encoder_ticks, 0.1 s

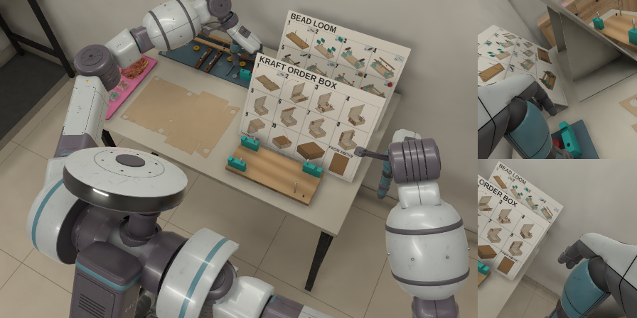R joints 120 90 -41 120 -87 94 -150, 546 -478 1127, 0 1 -100, 100 0 0, 119, tips 21 -14 152, 30 130 154, 6 130 155. L joints 130 32 -88 64 121 -72 -58, 907 111 883, 0 0 -100, -7 100 0, 47, tips 21 -12 154, 21 -103 155, 9 -55 93. Torso joints 252. Base. Camera -93 -442 2068, 45 28 -85, 47 -88 -5
3416,3075,1579,3414,1055,3115,344,119,21,-14,152,30,130,154,6,130,155,3522,2412,1049,2781,3425,1227,1391,47,21,-12,154,21,-103,155,9,-55,93,252,0,0,2048

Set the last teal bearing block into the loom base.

3416,3075,1579,3414,1055,3115,344,119,21,-14,152,30,130,154,6,130,155,3517,2415,1049,2785,3422,1231,1390,46,21,-12,154,21,-104,155,8,-55,92,252,0,0,2048
